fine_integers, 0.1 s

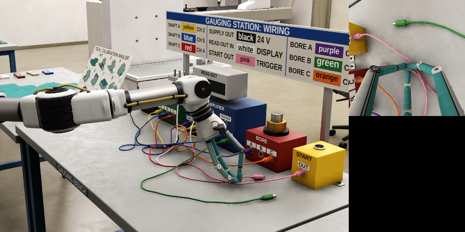R 780 -581 873, 41 -24 -88, -76 45 -47, 0, tips 0 -3 200, 3 3 201, -4 4 200. Base. Camera 98 -1719 1447, 38 88 -28, 92 -40 -1
77974,-58093,87255,-14091,24576,-6168,0,0,-345,20045,309,328,20065,-427,444,20022,0,0,0

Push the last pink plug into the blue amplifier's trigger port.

77922,-58088,87220,-14109,24591,-6137,2860,0,1695,19188,-2086,-1176,18736,1852,-1061,18795,9,3,0
